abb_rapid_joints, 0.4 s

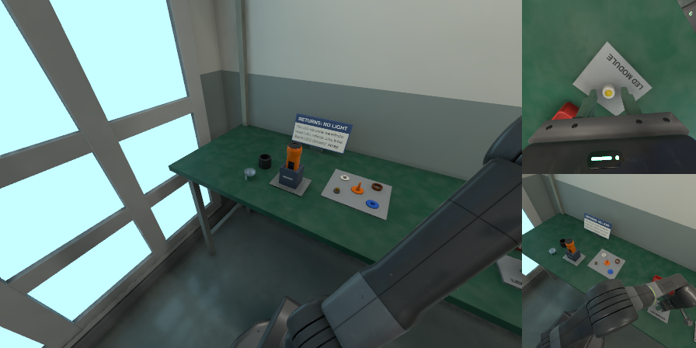R joints 37 40 65 0 75 -85, 481 -398 28, 0 0 -100, -75 67 0, 44. Torso joints 256. Base. Camera -95 45 512, 67 43 -60, 54 -84 0
MoveAbsJ [37.0,40.4,65.0,0.2,74.6,-85.3], vmax, fine, tool0;
g_MoveTo 44.0;
Set_torso [256.5];
Set_base [0.0,0.0,0.0];

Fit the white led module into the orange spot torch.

MoveAbsJ [37.0,40.8,65.4,0.2,73.8,-85.3], vmax, fine, tool0;
g_MoveTo 22.8;
